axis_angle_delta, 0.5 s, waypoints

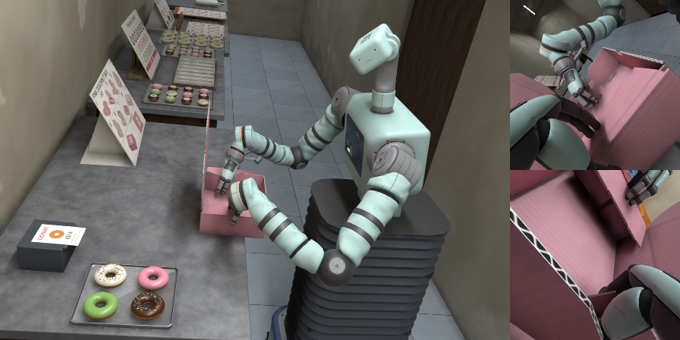R 483 -119 816, 25 -9 -97, 35 94 1, 0, tips 13 29 105, 18 39 104, 4 40 104. L 462 107 877, 15 -22 -96, 5 97 -22, 47, tips 13 -10 104, 17 -70 105, 3 -69 105. Base. Camera 613 1311 1676, -14 -87 -47, -99 9 13

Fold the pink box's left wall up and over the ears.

right position: 0.2 -0.1 -0.8; rotation: 0.72 0.61 0.33 0.2; gripper: 0.0; thumb: 0.2 1.8 -0.6; index: -0.2 -0.9 -0.4; middle: -0.1 -0.2 -0.2
left position: 0.1 -0.4 -0.1; rotation: 0.95 0.28 0.11 0.4; gripper: 4.6; thumb: 0.0 0.0 0.0; index: 0.0 0.1 0.0; middle: 0.0 0.0 0.0
base: 0.0 0.0 0.0
